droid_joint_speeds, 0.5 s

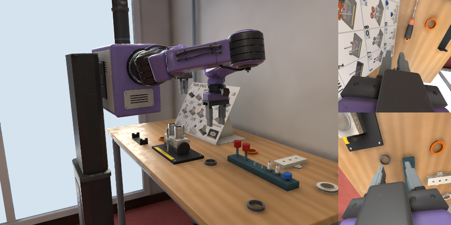R joints 107 58 68 134 -60 -94 12, 361 -170 155, 0 0 -100, 100 -1 0, 48. L joints 114 64 71 116 -45 -107 -8, 452 260 231, 0 0 -100, -100 4 0, 18. Torso joints 794. Base. Camera -275 -1070 416, 42 89 -19, 90 -44 -4

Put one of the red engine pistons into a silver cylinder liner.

[-0.09, 0.14, 0.02, -0.24, -0.03, 0.00, -0.36, 0.49, 0.00, 0.00, 0.00, 0.00, 0.00, 0.00, 0.00, 0.81, -0.001, 0.000, 0.000, 0.000]
